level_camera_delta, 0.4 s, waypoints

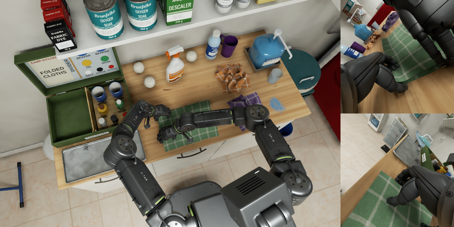R -4 1163 313, 0 100 0, -97 -1 -25, 48, tips 13 8 105, 17 69 105, 3 69 105, -11 70 103, -23 71 92. L -32 1164 434, 2 100 1, -95 2 -32, 48, tips 13 -8 104, 18 -69 105, 3 -70 105, -11 -70 102, -23 -71 92. Base. Camera 2077, 1 93 37, 100 -1 0

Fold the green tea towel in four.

R506505502500500501486t500506500i500491500m500491500r500490500l500491500 L505504502499500501477t500494500i500508500m500508500r500509500l500510500 B500500500
